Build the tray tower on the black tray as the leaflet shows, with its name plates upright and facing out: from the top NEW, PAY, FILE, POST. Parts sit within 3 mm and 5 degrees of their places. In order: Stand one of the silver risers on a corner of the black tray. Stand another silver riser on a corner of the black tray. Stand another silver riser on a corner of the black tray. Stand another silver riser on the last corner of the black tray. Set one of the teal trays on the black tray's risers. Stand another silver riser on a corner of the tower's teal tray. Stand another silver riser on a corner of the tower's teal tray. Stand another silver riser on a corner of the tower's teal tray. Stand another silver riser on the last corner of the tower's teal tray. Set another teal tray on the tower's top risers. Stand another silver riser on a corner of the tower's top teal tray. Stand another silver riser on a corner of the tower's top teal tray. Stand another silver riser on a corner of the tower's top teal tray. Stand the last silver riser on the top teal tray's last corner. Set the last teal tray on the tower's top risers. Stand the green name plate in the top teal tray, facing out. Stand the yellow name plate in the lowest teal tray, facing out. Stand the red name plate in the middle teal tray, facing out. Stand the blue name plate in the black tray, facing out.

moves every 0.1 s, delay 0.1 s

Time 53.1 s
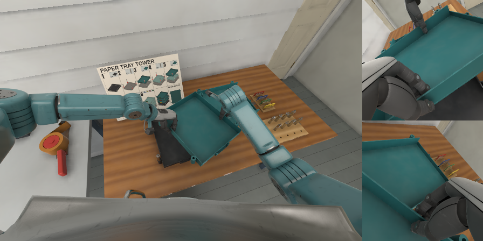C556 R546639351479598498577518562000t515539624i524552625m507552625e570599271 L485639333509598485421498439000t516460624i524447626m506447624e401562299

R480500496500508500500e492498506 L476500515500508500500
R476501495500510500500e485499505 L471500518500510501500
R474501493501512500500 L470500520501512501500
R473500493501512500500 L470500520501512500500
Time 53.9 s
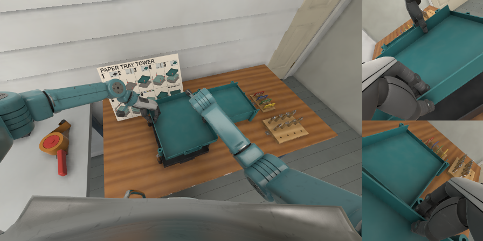C556 R526641347479598506592518536000t515539624i524552625m507552625e554599274 L462640348504599484406498465000t516460624i524448626m506447624e399562297

R495512500e501497504 L495512502
R498508500e504498503 L498509500
R500504500 L499505500
hold
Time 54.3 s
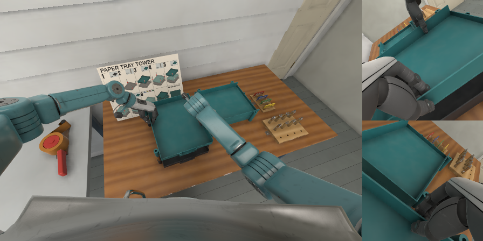C556 R523646347480598506592517534000t515539624i524552625m507552625e552598275 L460646349504599484406498467000t516460624i524448626m506447625e401566297

hold
hold
R500500500
R500501500 L500500500501501501500
R500502500501500501500t501516494i499494498m499494497 L500502500
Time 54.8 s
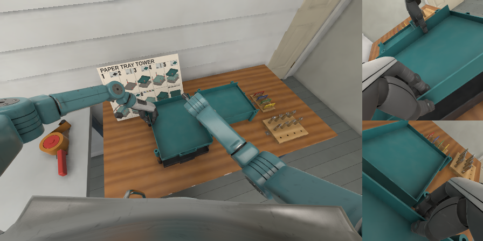C556 R523647347479598506592517534000t515539624i524552625m507552625e552598275 L460646349504599484406498467000t516460624i524447626m506446625e402566297

R500503499 L500503500
R500503499 L500503499
R500503500 L500503500
R500504500 L500504500
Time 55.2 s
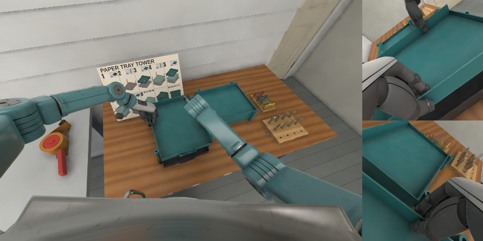C556 R523648347479597507592518535000t515539624i524552625m506552625e552598274 L460647349503599485406498467000t516460624i524447626m506446625e402567297

R500504500 L500505500
R500504500 L499505500
R500504500 L500504500
R500504500 L500503500
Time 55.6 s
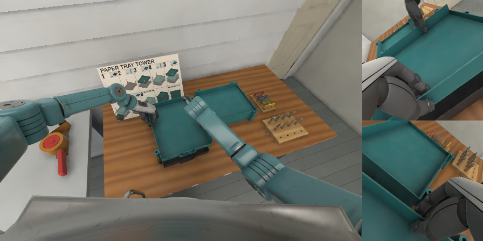C556 R523650347479597507592518535000t515539624i524552625m506552625e552598274 L460649349503599485406498467000t516460624i524447626m506446625e403568297

hold
hold
Li497511495
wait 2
Rt500512496i498495498m500495498 L500500500t501490496i497508497
Rt500504499i499498500m500498500 Lt500496499i499503499m500501500
Rt500499500i500501500m500501500 Lt500501500i500499500m500499500
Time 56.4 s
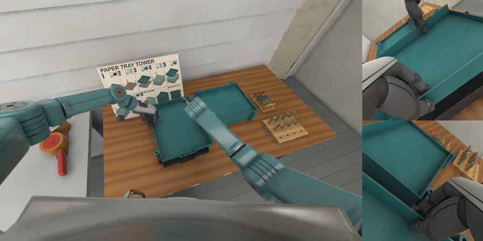C556 R523651347479597507592518535000t515538624i524553626m506553625e552598274 L460650350503599485406498467000t516461624i525447626m506447625e404569297

Rt500499500m500501500 Lt500501500i500499500m500498500
R500501500t500499500i500502500m500502500 Lt500501500i500498500m500498500
Rt500498500i500503500m500503500 Lt500502500i500498500m500497500
Rt500495500i500508500m500507500 Lt500506500i501492500m500494500
Rt500489500i500512500m500512500 Lt500511500i500487499m500489500
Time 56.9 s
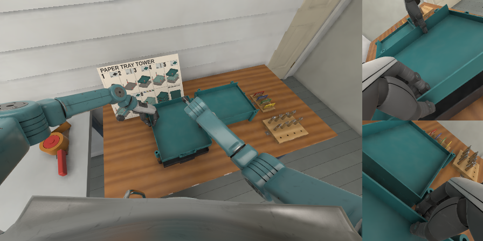C556 R523651347479597507592518535004t515536625i524555626m506555626e552598274 L460650350503599485405498467004t516463624i525445626m506444625e404569297

Rt500489500i500512500m500512500 Lt500511500i499488499m500489500
Rt500493500 Li499492500m500492501
hold
hold
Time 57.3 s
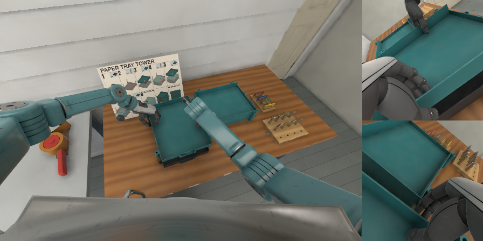C556 R523651347479597507592518535028t515525625i524568626m506568625e552598274 L460650350503599485405498467028t515474624i524432625m506432625e404569297

hold
hold
R500498500 L500498499
R500488500 L500489499
R501477500500499499500 L501478500500499500500
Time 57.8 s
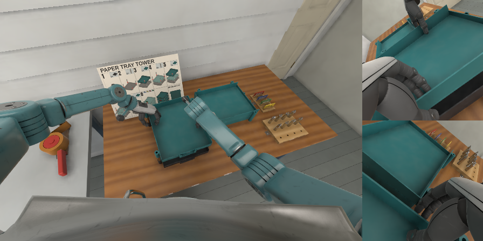C556 R523650347479597507592518535029t515524625i524569626m506569625e552598274 L460649349503599485405498467030t515475624i524431625m506431626e404569297

R505470499500497499500 L509469499500497500500e487479503
R510470499500494499500 L520467498501494500500e490475506
R514480499501489499500 L533478496502489501500
R516491499501484499500 L543491494502485502500
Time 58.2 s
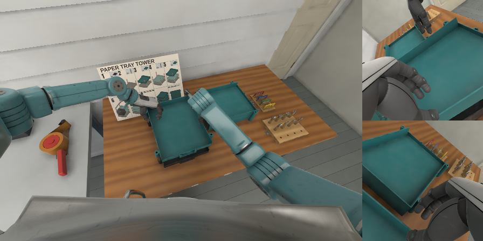C556 R526638347479598506590516541029t515524625i524569626m506569625e556598275 L466637349503599487408498461030t515476624i524431625m506431626e399561298

R517498499501483499500 L547498493502484501500
R517499500502483499500e530499494 L547498493502484501500e523497512
R516499499502483499500 L547498493502484501500e525509508
R516499498501482499500 L547498494502483501500
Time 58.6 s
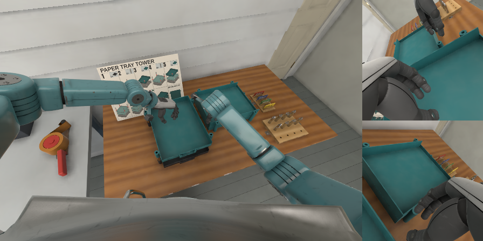C556 R533637346480598504577513563029t515524625i524569626m506569625e567599272 L486636346503600491419497441030t515476624i524431625m506431626e406556304

R517499499501482498500 L542498496503484501500
R518499500502483498500 L534498497503487501500
R517499499502483499500 L525499498502490501500
R517499498501482499500 L517500498501493501500
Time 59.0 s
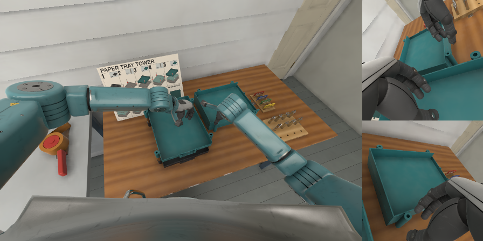C556 R541636345482598501558510581029t515524625i524569626m506569625e580598269 L502635344503600495433498425030t515476624i524431625m506431626e418562306

R517499499501482499500 L509500499
R517499499502483499500
R517499499502483499500 L500500500
R517499499501482499500
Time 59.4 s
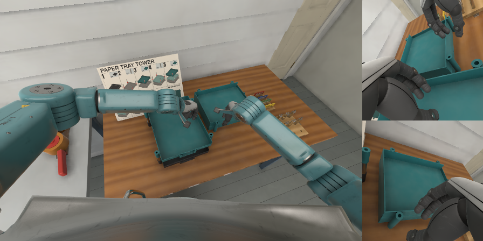C556 R548636345485599499535507594029t515524625i524569626m506569625e591594265 L506635344502600495437498422030t515476624i524431625m506431626e422564306

R517499499501482499500
R517499499502483499500
R517500498502483499500e523483495
R517500498501482499500
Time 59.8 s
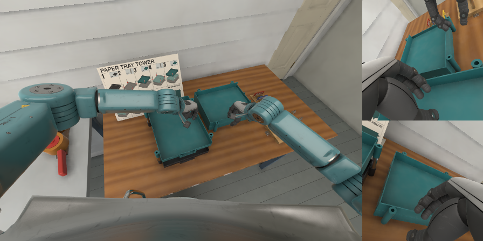C556 R556636344487599497509504600029t515524625i524569626m506569625e601589261 L506635344503600495437498422030t515476624i524431625m506431626e422564306

R517499499501482498500
R517498500502483499500
R515499499502485499500
R513499499501488499500
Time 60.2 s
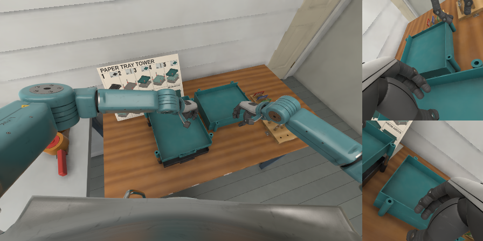C556 R563635343490599497483502598029t515524625i524569626m506569625e610581260 L506635344503600495437498422030t515476624i524431625m506431626e422564306

R509499499500491499500
R506500500500494500500
R503500500500497500500
R501500500500499500500
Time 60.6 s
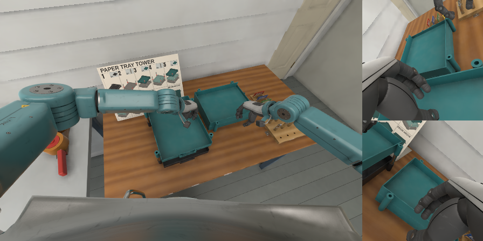C556 R567635343492600496471501596029t515524625i524569626m506569625e613578259 L506635344503600495437498422030t515476624i524431625m506431626e422564306

hold
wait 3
R500501499 L501500500
hold
hold
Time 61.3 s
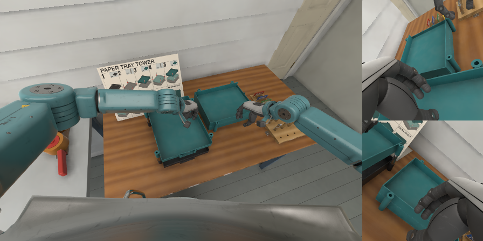C556 R567635343492600496470501595029t515524625i524569626m506569625e613577259 L506635344503600495437498422030t515476624i524431625m506431626e423564306

hold
B500498500
B502491500
B503482500
B505472500
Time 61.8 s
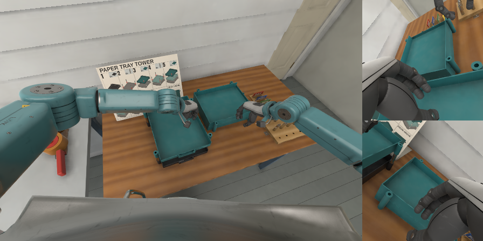C556 R567635343492600496470501596029t515524625i524569626m506569625e613578259 L506635344503600496437498422030t515476624i524431625m506431626e422564306

B507463499
B508455499
B509448499
B510443499
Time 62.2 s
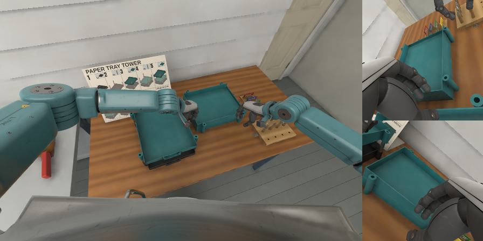C556 R567635343492600496470501596029t515524625i524569626m506569625e611577259 L506635344503600495437498422030t515476624i524431625m506431626e420564305

B510439499
B511436499
B511435499
B511436499
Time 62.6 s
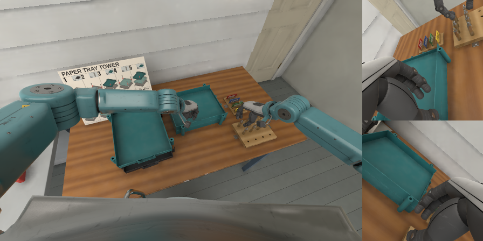C556 R567635343492600496470501596029t515524625i524569626m506569625e610578259 L506635344503600495437498422030t515476624i524431625m506431626e419564306

B511438499
B511441499
B510446499
B508452499
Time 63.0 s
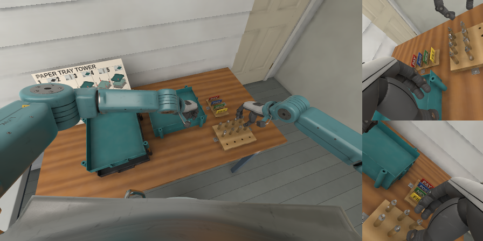C556 R567635343492600496470501596029t515524625i524569626m506569625e610577259 L506635344502600495437498422030t515476624i524431625m506431626e419564305

B507459499
B505468499
B504477500
B502487500
